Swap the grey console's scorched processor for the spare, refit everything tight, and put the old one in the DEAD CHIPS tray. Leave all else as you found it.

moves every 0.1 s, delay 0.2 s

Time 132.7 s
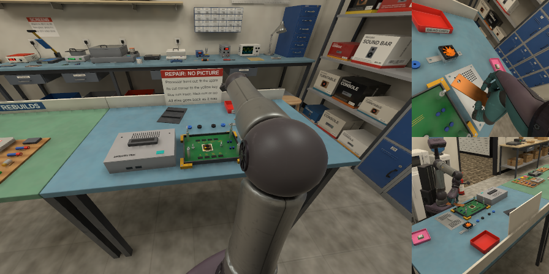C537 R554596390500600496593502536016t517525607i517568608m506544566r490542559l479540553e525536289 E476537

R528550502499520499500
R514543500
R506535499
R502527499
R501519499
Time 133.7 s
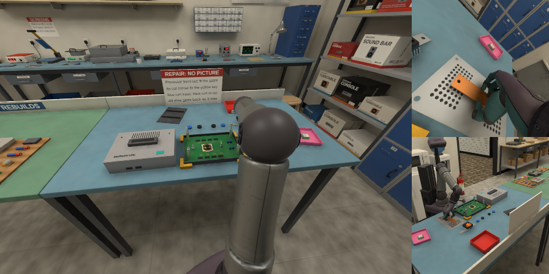C537 R564618392500600495599501514016t517525607i517568608m506544566r490542559l479540553e527540303 E476537

hold
Rt500501499i500498499
R500499499t500500501i500499500
Rt500498500i500502500
Rt499495500i499504500
Rt498491501i499510500m500500502r500500502l500500502
R500496499t499492500m500500505r500498503l500499504
R496483498501497500500t500496500m500500506r500498504
R488467497501491500500t501506499i500495500m500500506r500499505l500499504
R470458495501479500500t501504500i501496500
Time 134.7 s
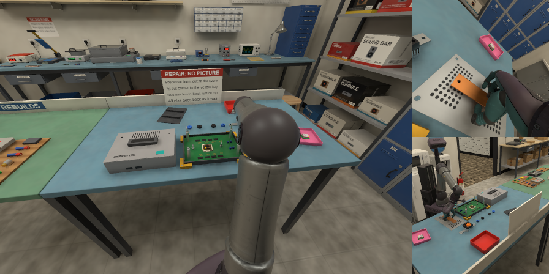C537 R564618391500600495599501514029t515516607i516577608m506543569r491540561l479540556e527540303 E476537

R453457493501466500500t501504500i501495500
R438464490501456500500t501503500i501496500
R431471488502451501500i500496500
R428478488502449501500
R427485488502448501500t500501500
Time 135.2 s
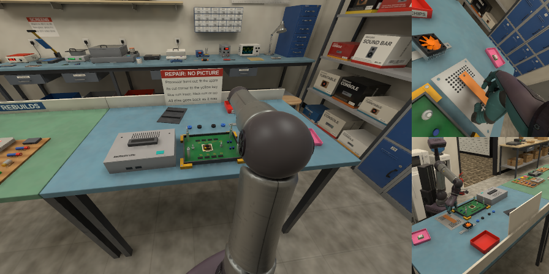C537 R549603389501600496587501549021t517522607i517571608m506543574r491540565l478539559e524535286 E476537

R427491488502447501500t499500499i500498499
R427498488501447501500t500502499i501496499m500500498r500500499l500500499
R429508489501447502500t500500499i500499500m500500501r500500501l501500500
R431518490501450502500t501501500i500501500m500500501
R444532492501459502500t500500501m500500501l500500501
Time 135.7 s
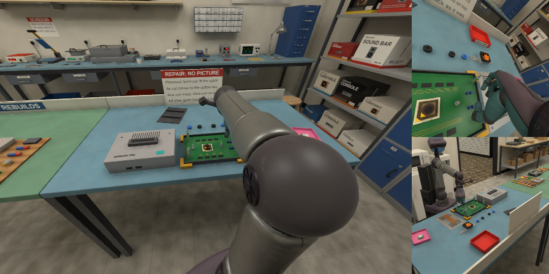C537 R521599385502600499535501594016t517524606i517567607m506543573r491540565l478539559e523533271 E476537

R459540494501470502500
R476534496500482501500
R489521498500491501500
hold
R500502499
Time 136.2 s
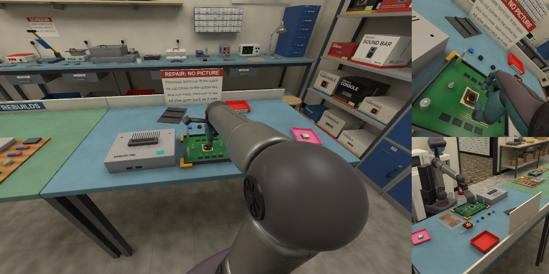C537 R502611382501600500489500599017t517524607i517569607m506543574r491540566l478539560e523533272 E476537

hold
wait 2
R500501499
R499502498
R498505498
R499506498
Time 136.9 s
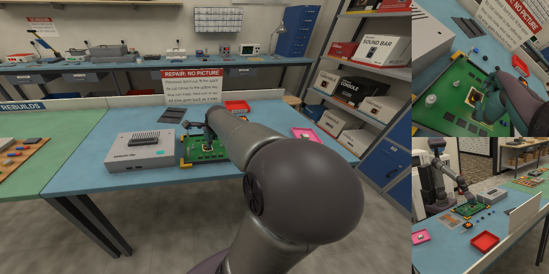C537 R501612382500600500487500599017t517524607i517569607m506543574r491540566l478539560e523533272 E476537

R500507499
R500507500
R500507500
R500506500
R501506499
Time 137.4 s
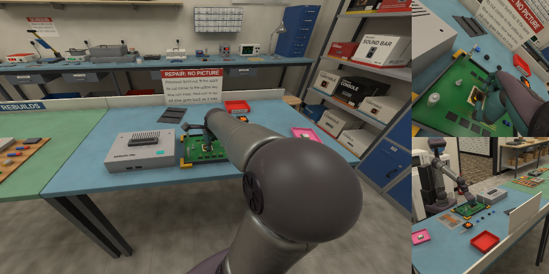C537 R501614382500600500487500599017t517524607i517569607m506543574r491540566l478539560e523533273 E476537

R501507499
R501507499
R501507499
R501506500
R501499499
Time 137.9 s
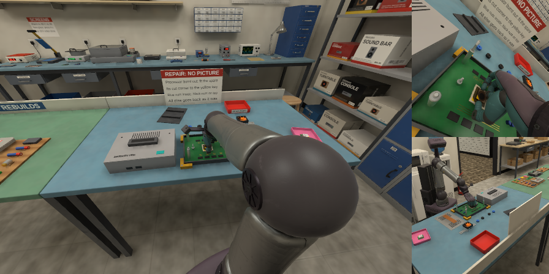C537 R501617382500600500487500599017t517524607i517569607m506543574r491540566l478539560e523533274 E476537

Ri500501501
hold
R500499500
Ri499501501
hold
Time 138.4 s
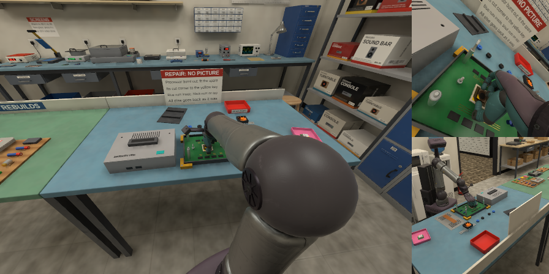C537 R501617382500600500487500599017t517524607i517570608m506543574r491540566l478539560e523533274 E476537

Rt501505500i500495501
Ri501495500
Ri501495500
Rt500498500i500499500
Rt499500499i500497499r499500499
Rt500503498i501495498m500500497r500500497l501500497
Rt500505498i501494497
R501498499m500500497r500500497
R501496499t501506498i501493497m500500497r500500497l501500497
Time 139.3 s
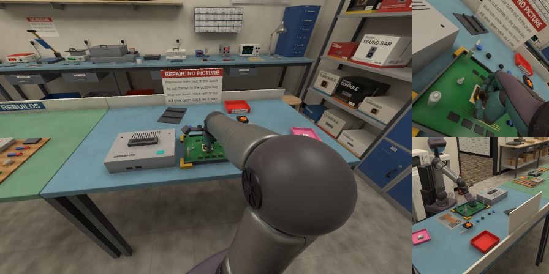C537 R501617382500600500487500599011t517528606i518565608m506543572r490540564l479539557e523533274 E476537

R501493499m500500497
R501490499i501493498m500500497r500500497
R501486499t500505498m500500497r500500497l500500498
R501484499
R501483500i501493497m500500497r500501497l500501498
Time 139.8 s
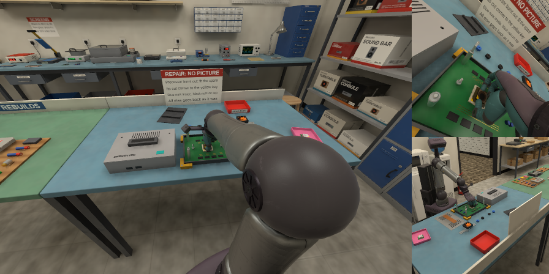C537 R501615382500600500487500599011t518528606i517565608m506543568r491540560l479539554e523533273 E476537

R500485500
R500490500
Rm500501498r499501499l500501499
hold
hold
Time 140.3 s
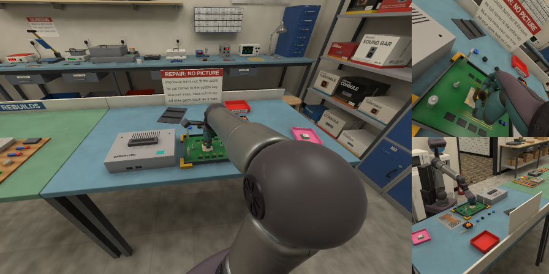C537 R501610382500600500487500599011t518528607i517565608m506544564r490541557l479540552e523533272 E476537

R501499499m500501499r500501499l500501499
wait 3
R501489500
R501477500
R501464500
R500458499
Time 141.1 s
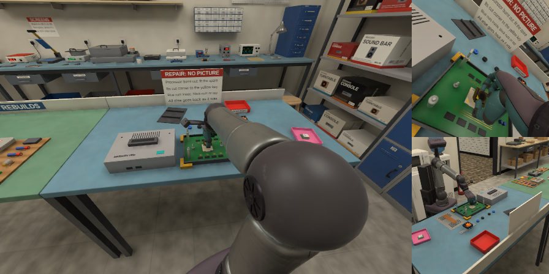C537 R501609382500600500487500599012t518528607i517565608m506545563r490542556l478542551e523533271 E476537

R500457499
R500461499
R501472499
hold
hold
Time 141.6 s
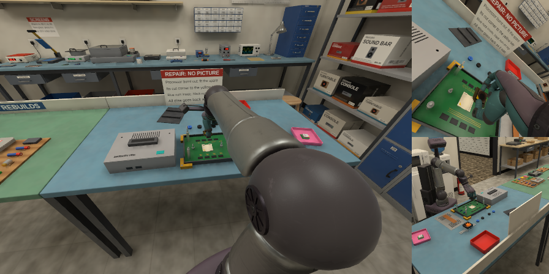C537 R501593382500600500487500599012t518528607i517565608m506545563r490542556l478542551e523533268 E476537

hold
hold
hold
B500497500
B502489500
B504476500
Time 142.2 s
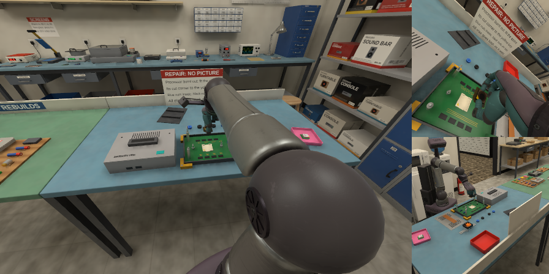C537 R501591382500600500487500599012t518528607i517565608m506545563r490542556l478542551e523533268 E476537

R502500501 B505463500
B507451500
B508443500
B509437500
B509434500
